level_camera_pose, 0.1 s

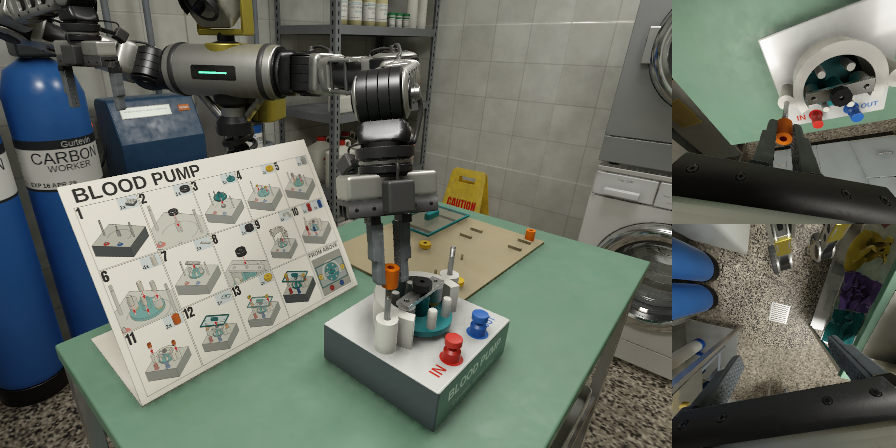R -505 126 918, 0 100 0, 96 0 -29, 110. L 69 259 447, 7 96 -26, 96 0 28, 19. Base. Camera 440, 0 40 92, 100 -1 0
R374531480500600500596500471110 L517565362507596474596500528019 B500500500

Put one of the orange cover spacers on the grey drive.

L517566362507596474596500528000
